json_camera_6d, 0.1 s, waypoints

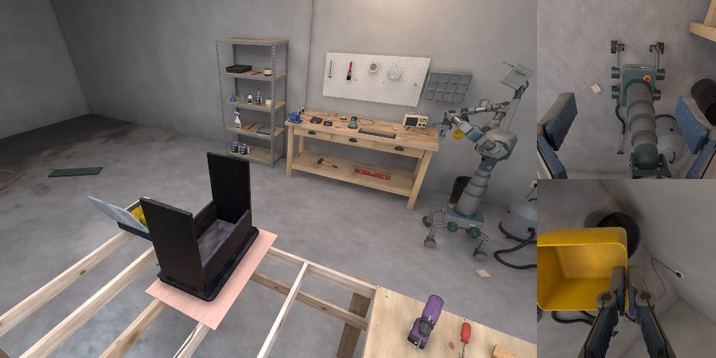R 2113 -549 2889, 39 65 65, 79 -60 12, 2. L 1527 -359 2351, 0 85 52, 40 -48 78, 96. Base. Camera 2076, 0 -85 -52
{"right": {"position": [2.113, -0.549, 2.889], "rotation": [-0.475, -0.467, 0.745, 0.788, -0.603, 0.124], "gripper": 0.002}, "left": {"position": [1.527, -0.359, 2.351], "rotation": [-0.917, -0.209, 0.340, 0.399, -0.479, 0.782], "gripper": 0.096}, "base": [0.000, 0.000, 0.000]}

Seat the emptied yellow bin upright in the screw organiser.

{"right": {"position": [2.033, -0.606, 2.866], "rotation": [-0.464, -0.472, 0.749, 0.874, -0.381, 0.302], "gripper": 0.000}, "left": {"position": [1.526, -0.359, 2.351], "rotation": [-0.917, -0.210, 0.339, 0.399, -0.479, 0.782], "gripper": 0.096}, "base": [0.000, 0.000, 0.001]}
